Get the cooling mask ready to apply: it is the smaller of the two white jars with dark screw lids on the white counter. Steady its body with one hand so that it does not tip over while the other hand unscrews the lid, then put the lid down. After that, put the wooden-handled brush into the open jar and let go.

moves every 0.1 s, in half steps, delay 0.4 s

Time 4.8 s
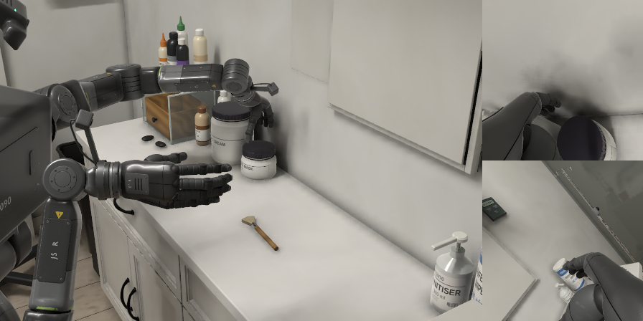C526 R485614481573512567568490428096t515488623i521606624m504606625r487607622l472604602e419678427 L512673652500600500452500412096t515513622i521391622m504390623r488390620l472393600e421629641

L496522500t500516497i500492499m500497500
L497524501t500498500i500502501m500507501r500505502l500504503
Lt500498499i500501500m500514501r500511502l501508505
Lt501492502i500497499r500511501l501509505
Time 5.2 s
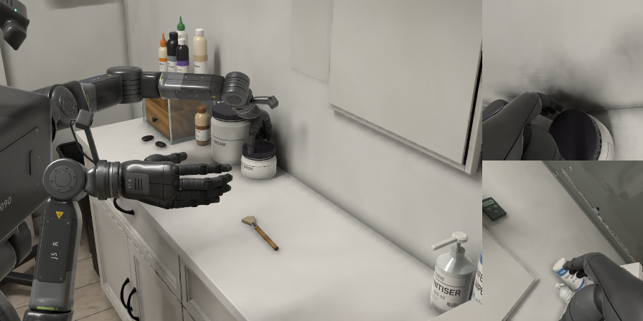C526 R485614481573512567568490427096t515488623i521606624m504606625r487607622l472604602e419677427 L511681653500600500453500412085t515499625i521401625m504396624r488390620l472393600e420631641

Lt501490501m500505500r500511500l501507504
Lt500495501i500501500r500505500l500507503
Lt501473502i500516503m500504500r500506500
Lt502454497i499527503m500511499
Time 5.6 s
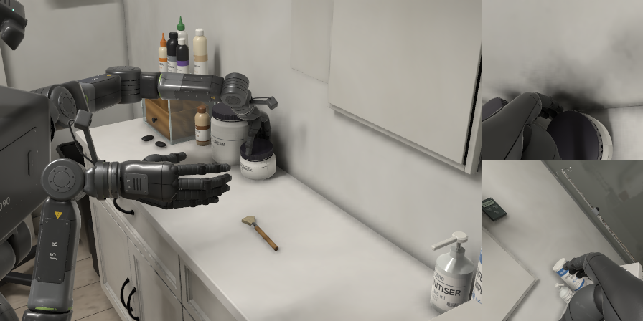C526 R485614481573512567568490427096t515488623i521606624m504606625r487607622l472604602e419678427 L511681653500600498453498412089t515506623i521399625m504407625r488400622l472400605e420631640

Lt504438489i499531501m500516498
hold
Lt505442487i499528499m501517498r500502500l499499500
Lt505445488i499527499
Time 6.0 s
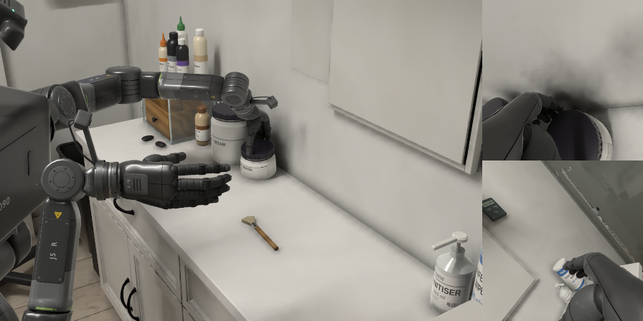C526 R485614481573512567568490427096t515488623i521606624m504606625r487607622l472604602e419678427 L511681653499600498453498412083t514504624i521405626m504407625r488408621l473410609e420631640

Lt504447489i499525499m501516498
Lt504451492i499523500m501515499
Lt503456494i499521500m500514499
L498508499t501478500i500510501m500507500
L496490495t499500500i500500501m500501500
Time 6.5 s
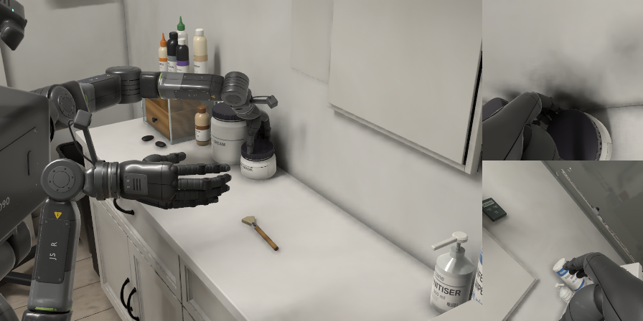C526 R485614481573512567568490427096t515488623i521606624m504606625r487607622l472604602e419678427 L511681653499600497453497412078t514499624i521406626m504407625r488410621l472409609e420631640

L497484493t500501500i500499500m500499500r500499500l500499500
Lt500502500i500499500m500498500r500498500l500498499
Lt500503500i500498500m500497500r500497500l500497499
Lt500506500i500495500m500495500r500494500l500494498
L498496499t501510499i500490497m500491500r500490500l499488494
Lt501513497i500485494m500487498r500483498l500489494
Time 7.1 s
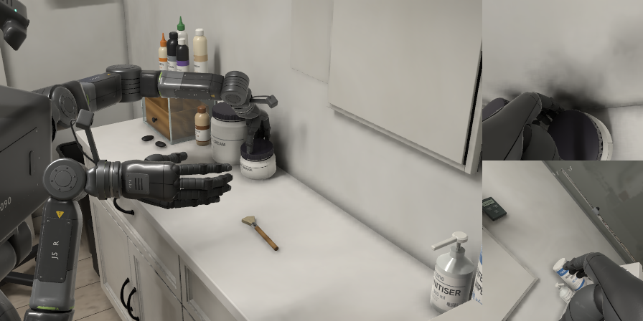C526 R485614481573513567568490428096t515488623i521606624m504606625r487607622l472604602e419678427 L511680652499600499453499412080t514500624i521405626m504406625r488410621l472409609e420630641

Lt501510496m500488497r500486497l499486492
Li500494497r500491498
Li500501500
L495498497l500498499
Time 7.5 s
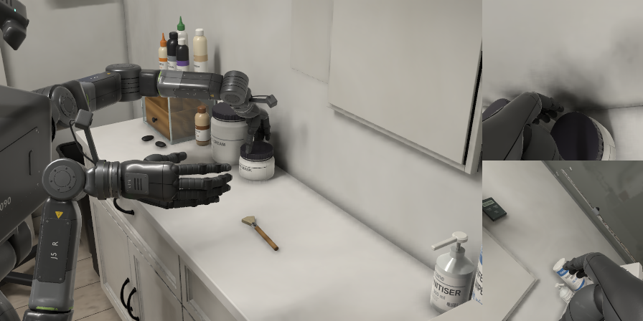C526 R485614481573512567568490428096t515488623i521606624m504606625r487607622l472604602e419678427 L511680652500600500453500412096t514509624i522397625m504398626r488401622l472402606e420630641

L493500496
L493506496
L495512497
L497514498
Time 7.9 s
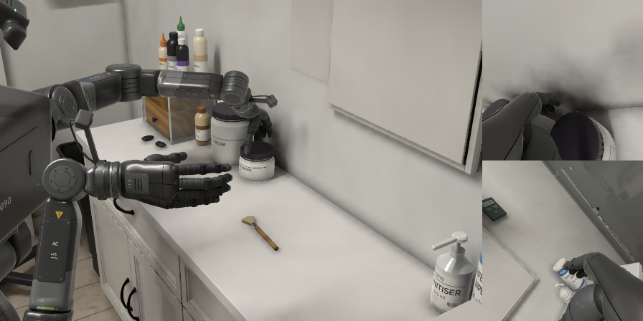C526 R485614481573512567568490427096t515488623i521606624m504606625r487607622l472604602e419678427 L511680652500600500453500412096t515516620i522389621m503388623r487389619l471391599e420629641

L498514499
L498510499
L498504499
L498500499
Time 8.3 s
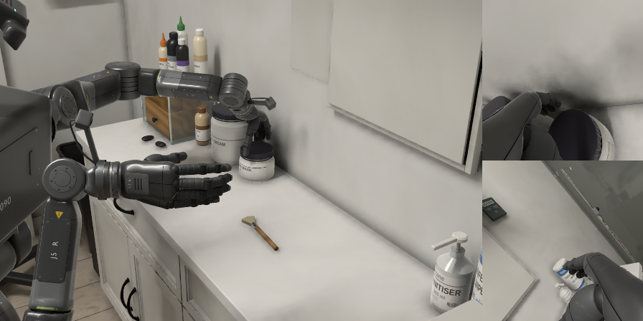C526 R485614481573512567568490427096t515488623i521606624m504606625r487607622l472604602e419678427 L510682651500600500453500412096t515517620i522390621m503388623r487388619l472391599e419629641

Li500499500m501501500r500501500l500502501
Lt500495503i500505503m501507503r500507502l500507505
Lt500490504i499510504m500512503r500512502l501511506
Lt500489504i500513504m500511502r500510502l501508505
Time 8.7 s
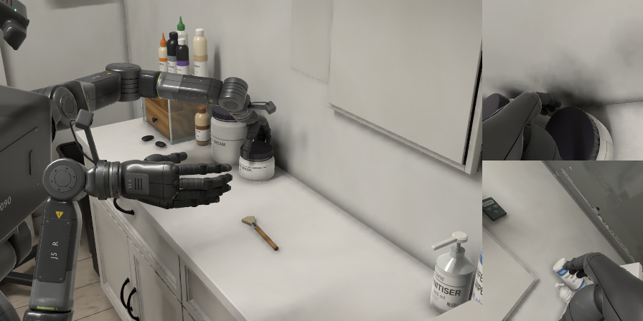C526 R485614481573512567568490428096t515488623i521606624m504606625r487607622l472604602e419678427 L510684652500600500453500412096t515517620i522390621m503388623r487388619l472391599e419630641

Lt500489502i500510502m500511501r500509501l500505503
Lt500504499i500506500m500510500r500506500l500502501
Lt500492502i499506502m500501500l500503501
Lt501468503i499516503m500505500
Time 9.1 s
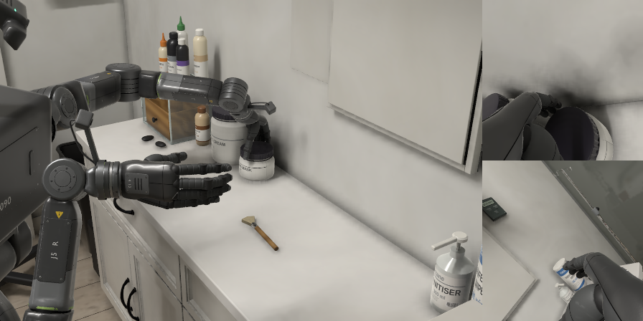C526 R485614481573512567568490428096t515488623i521606624m504606625r487607622l472604602e419678427 L510684652500600500453500412096t515511623i521396625m504397625r488398621l472400604e419630641

Lt502444499i499525502m500509500
Lt503444497i499530501m500513500
Lt503443496i499535499m501519499r500501500l500501501
Li499536499r500504500l500503502
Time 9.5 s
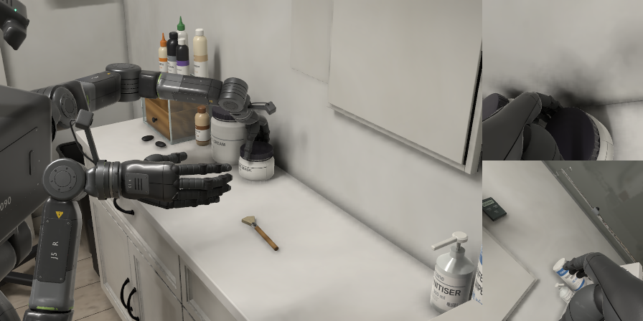C526 R485614481573512567568490428096t515488623i521606624m504606625r487607622l472604602e419678427 L510684652500600500453500412093t515511623i521402626m504404626r488405621l472404606e419630641

hold
hold
Rt500499499i500502499 Lr500508500
Rt500492497i500509496m500505498r500502499
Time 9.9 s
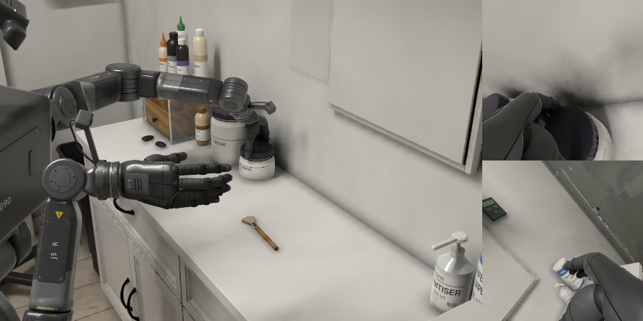C526 R485614481573512567568490427096t515488623i521606624m504606625r487607622l472604602e419678427 L510684651499600500453500412089t514505625i522401625m504402626r488406621l472405607e419630641

Rt499485492i500520489m500514492r500510495l499505497
Rt499480487i500522485m500520486r500514491l499510493 Lr501503500
Rt500484487i500517487m500514489r500520485l498517486
Ri500510490m500511491l499513488
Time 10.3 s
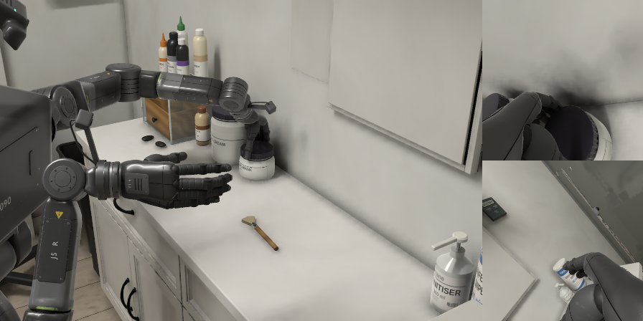C526 R485614481573512567568490427096t515486622i521606624m504607625r487607621l472604602e419678427 L510684652499600500453499412089t515505625i522401625m504402626r487409621l472408608e419630641

Rt501495495i500504495m500506495 Li498535499r500505501
Rt500498498r500503497l500505495
Rt500501501i500497502m500499501r500500501l500502498
R500502500500498500500t500503502i500497502m500498501r500498502 L498490496t504444496r501506500
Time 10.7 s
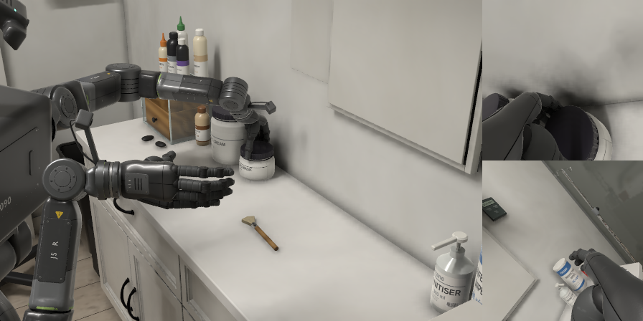C526 R485614481573512567568490428096t515465608i521629609m504627611r487627607l470619590e419678427 L510684652499600500453500412089t515505625i522401625m504402626r488409621l472408608e419630641

R501508503500496500500t500509506i500494504m500496502 L498478496
R506520506500490500500t500503502i500498501m500499500 L496468476
R508534510500484500500t500507505i500495503m500497502 L493458444
R513550513499480502500t500499499i500500501m500500501 L491462414
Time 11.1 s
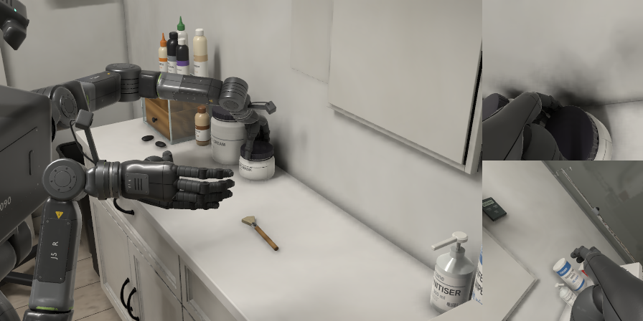C526 R485614481573512567568490428096t515465608i521628609m504629610r487629606l470623586e418678427 L510684651499600500453499412089t515505625i522401625m504402626r487409622l472408608e419630641

R519560519497474501500t500496497i500502499e455512469 L490468399500498500500t501444496i498535499r501499500
R523566524496472502500e459506464 L492480393
R522568526496470502500e468500465 L494488390
R523568527497470501500t500499500e475496468 L494494390t501445496r501506500e545544469
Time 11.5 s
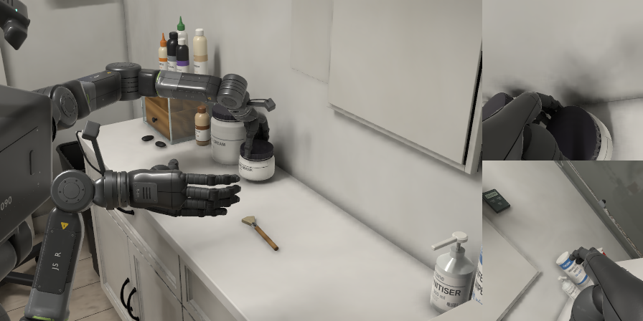C526 R487621484566513574576490435096t515472612i521624612m504626611r487628607l470623586e412681424 L509678641500600500453500412087t517505625i522402625m504403626r487411622l472408608e420630641

R523568527497470501500 L495494388500498500500e550524470
R522568526496470502500 L494492390e554510468
R522568526496470502500 L494494390r500501500e556506464
R522564526497470501500 L493496391e558498461
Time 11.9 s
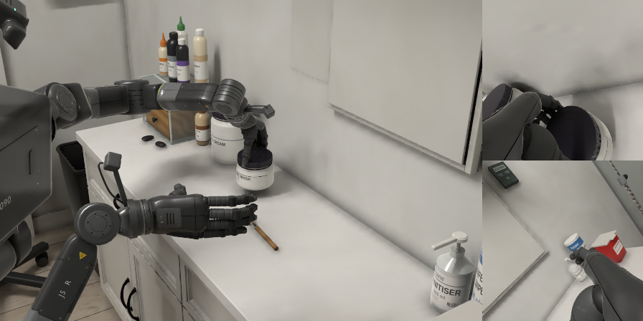C526 R492636490548516586588489453096t515467609i521627610m504627611r487628607l470623586e405682416 L507676619499600500454500411087t516505625i522402625m504403626r488410622l472408608e428641635

R522564526499472502500 L494496394e561478463
R521560523496474502500 L494494401497498501500t501445496r501504500e560456465
R518556523496474502500 L495494407e558446464
R516550524497476501500 L495492414e554450459
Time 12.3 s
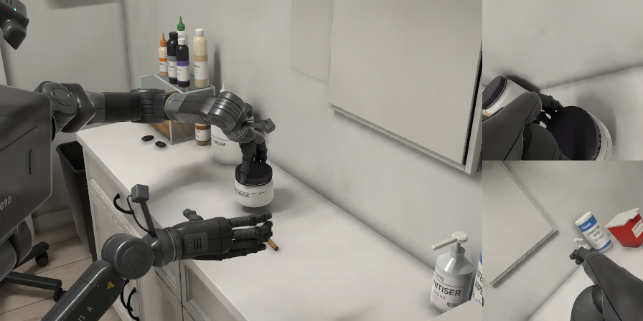C526 R496651496528519594596489474096t515467609i521627610m504627611r487628607l470623586e405676409 L506676596500600501455501411087t516505625i522402625m504403626r488410622l472408608e440642627

R515544521497480501500 L494494427500500500500i497536499r501502500e546462461
R516534512497486501500 L494492442e537470464
R514528504497488501500 L496494450e531478465
R510528506497488501500 L495492452t500445496r501504500e530480464
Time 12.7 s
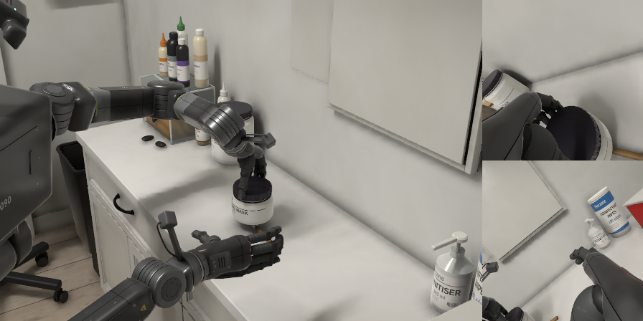C526 R500663502510520598599491492096t515467609i521627610m504627611r487628607l470623586e415661403 L506677576500600500456500410087t516505625i522402625m504403626r488410622l472408608e452633619

R511536512497484501500 L495494440500498500500e536478454
R517554522496478502500 L494494416e546474435
R520562529496474502500 L495494395e552472414
R517566537496472502500 L494494390e548468405
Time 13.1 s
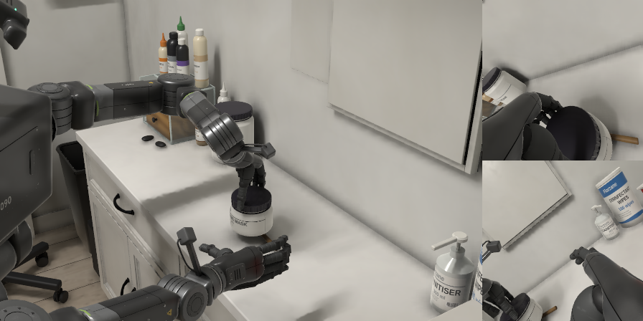C526 R503670504500521598600491502096t515467609i521627610m504627611r487628607l470623586e428639404 L505676565500600500456500410087t515505625i521402625m503403626r488410622l472408608e459628612

R507560549496476502500e534530588 L492496396e540462407
R495546563497486501500e516550565 L492500412e528460414
R484534566e503552544 L494508435498498499500e519466432
R483520560e501538532 L495518459e511478453
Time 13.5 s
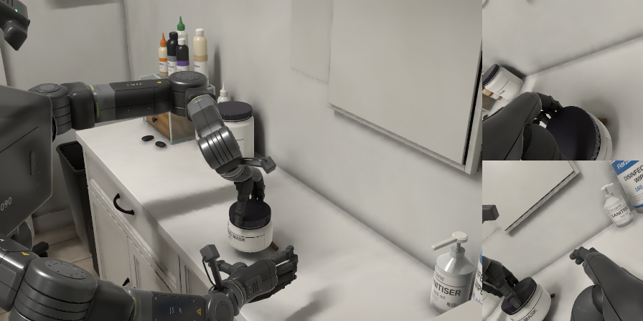C526 R507683510482523596598492520096t515467609i521627610m504627611r487628607l470623586e440634420 L504677545499600501457500410087t515505625i521402625m503403626r488410622l472408608e469622596

R484510551498500499500 L497524479e505488473
R485506547 L498526492e503496483
R487502539 L499520497e502498489
R489500529 L498516499e502498489
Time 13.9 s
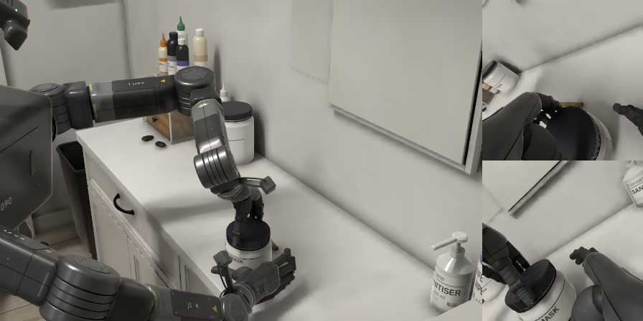C526 R505691523476524594596493527096t515467609i521627610m504627611r487628607l470623586e442642430 L503680531500600500457500409087t515505625i521402625m503403626r488410622l472408608e473615581

R494500517 L496518500e502498489
hold
Lt504446497m503519499r500506500
Lt505443495i499534499m501517498r500507500
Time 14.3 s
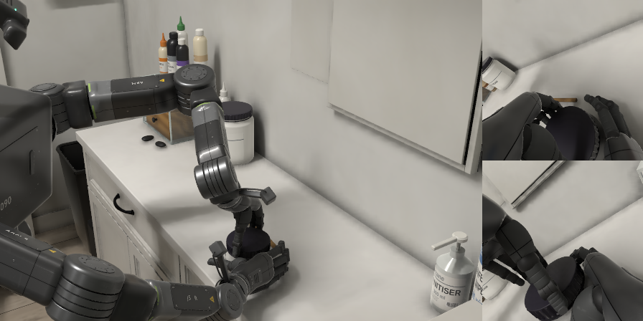C526 R502693532475525594596493527096t515467609i521627610m504627611r487628607l470623586e443645434 L504683530500600499458499409088t513505625i521402625m503403626r488410622l472408608e474614579

Rt500506504i500495504m500495504r500495504l501496505
Rt500511508i500490508m500489508r500489508l502491509 Lm501518499r501505500
Rt500512508i500488509m500488509r500488509l502489510
Ri500488508m500488508r500488508l501489509
R499496502500500500500t501505503i500494505m500488507r500489507l500489508
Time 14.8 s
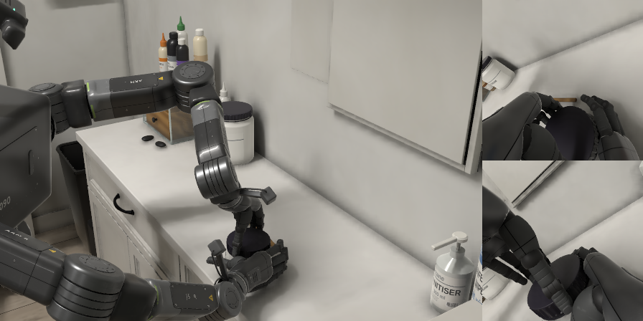C526 R502693532475524594596493527096t515466609i521627610m504627611r487628607l470623586e443645435 L504684530500600499458499409088t512504625i522401625m503403625r487410622l472408608e473613579

Rt501493496i500502498m500488504r500488505l500489507
Rt501489492m500488502r500488503l500491506
Rt500491493i500501498m500489500r500489501l500494504
Rt500513506i500487506m500495501r500497501l500504498
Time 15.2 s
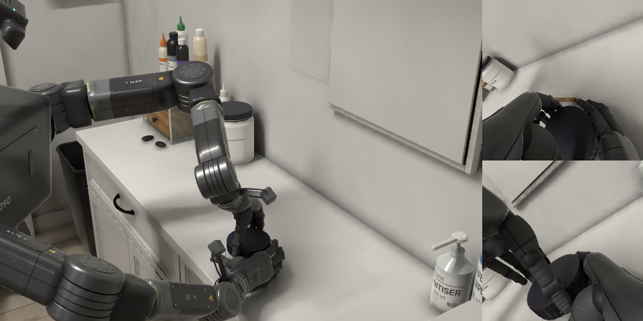C526 R503693532476524594596493527096t514478617i521615619m504613622r487613618l472610598e443645435 L504684530500600499458499409088t512504625i522401625m503402625r487409622l472408608e473613579

Rt501534514i500476509m500491502l501499500
Rt504551512i499467508m500485501r500498501l501497502
Rt504544505i499474505m500485501r500493501l500499500
Rt502541502i499468504m500474497r500492501l500502499
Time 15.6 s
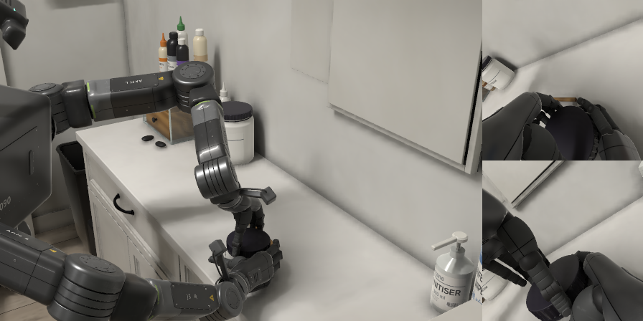C526 R503693532476524594596493527096t515468611i521617617m504603625r487602621l471602604e443645436 L504684530500600499458499409088t512504625i522401625m503402625r487409622l472408608e474613579

R492496505t501547498m500473497r501491501
Rl500502499 L498516499
Rt501548499i500471504m500476498
hold
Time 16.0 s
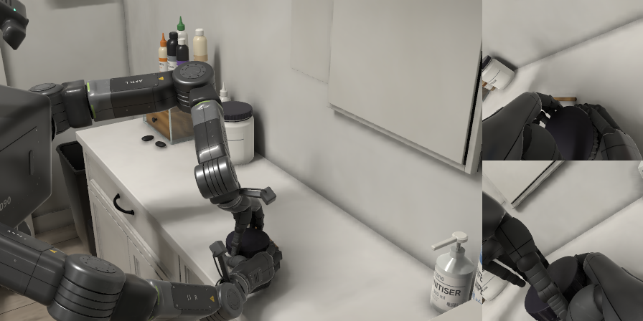C526 R503693532476524594596493527094t515492623i520601624m504601626r487601622l472601604e443646435 L504684530500600498458498409088t511504625i522401625m503402625r487409622l472408608e473613579

R491496506 L498514499503496499500
R492496509t500547498 L498514496503486499500e504498474
R491496511 L498514496503476499500m501518499r501507500e504486467
L498514496503470499500e505486463
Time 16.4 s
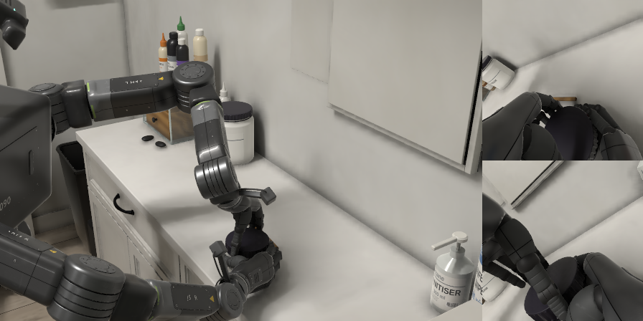C526 R503693532476523594596493526095t515491623i520603624m504600626r488600622l472604602e443646435 L503684530500600499458499409088t510504625i521401625m503402625r487409622l472408608e474613579

L499514497502466501500e505496463
L498512499502466501500t519446497m500521499e505508470
Rt499549498i501467504r500493501 L497512498502466501500t525446497m499521499e503510476
R496498510 L497512498500468500500t530446498e503500473
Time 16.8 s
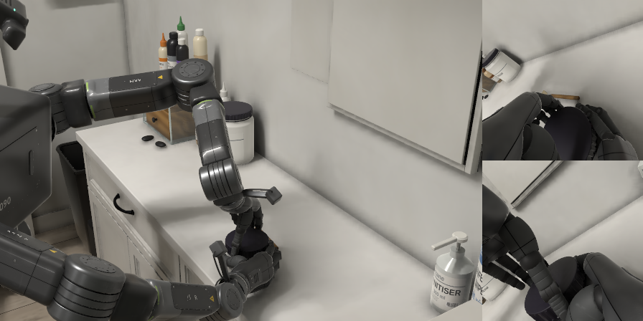C526 R503693532475523594596494527096t515489623i520604624m504600626r488600622l472604602e443645435 L504684529500600499471499404087t501503624i523401625m504401625r487407621l472408608e474609575

L498512496500470500500t534446498m497522499e502498475
L498512496500470500500t539446498i493533499m496522499r499512501e503508476
R499500509 L499512497500468500500t523448499i494532500m497521500r500509501
L499512497498466499500
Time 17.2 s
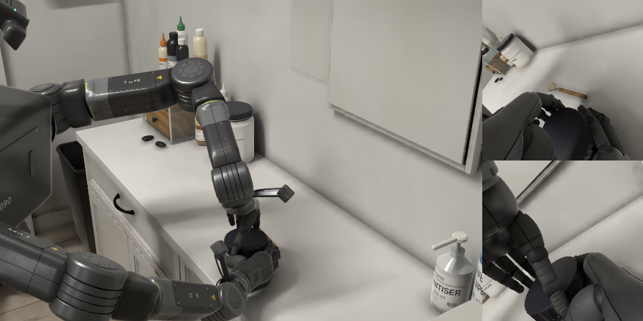C526 R502693532472523593595494530096t514489623i520602624m504601626r488601622l472604602e443644437 L504684530499600500489500401084t491501621i526403625m507400625r488404621l472408608e474608571

R500502507 L498512496498466499500
L495512497497466501500t532450501m496522499
L495510497497466501500t536451502r498511501
L495510497496466502500t539451503
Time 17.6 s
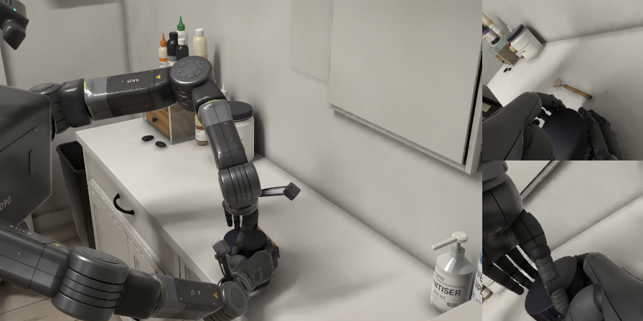C526 R502693533469523592594495532096t514490623i521602624m505601626r488601622l472604602e444644438 L505684530500600500502500400082t484498619i527404625m508399625r489402621l472408608e474608569

L496510495496466502500t542451503m493522499
Ri500470504m499473497r499491501 L493510496496464502500t545451503r497513502
L493510496496462500500t549451503i490529499m492523499e501504487
L496510495494460501500t551451503e501500484
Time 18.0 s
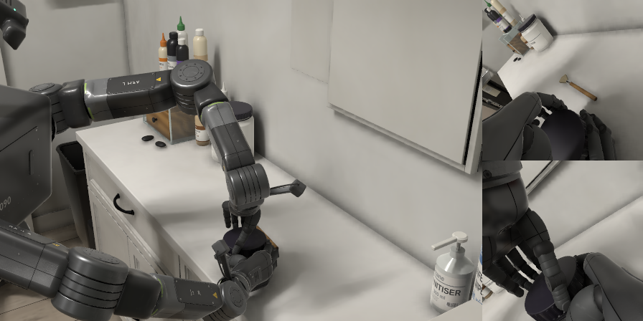C526 R501693533469523592594495533096t514490623i521602624m505601626r488601622l472604602e444643438 L505684530501600502515501401078t478496617i529406626m511399625r490401621l472408608e474609568

L496510495494458501500
Rt500545498m499472497r500490502 L497510493494460501500t533453503i491529499m494521500r500509501
L494514494496464500500r500509501
hold
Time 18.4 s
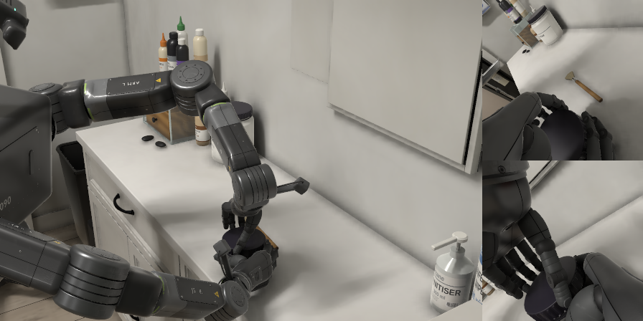C526 R501693532468524591594496534095t514492623i521602624m505601626r487601622l472604602e444643438 L505684531500600502528502404078t478495617i530406626m511399625r488400621l472408608e474608566

Rt502547499m499475497r500493501 L492512490496478502500
L492512490
hold
L491512492496480502500
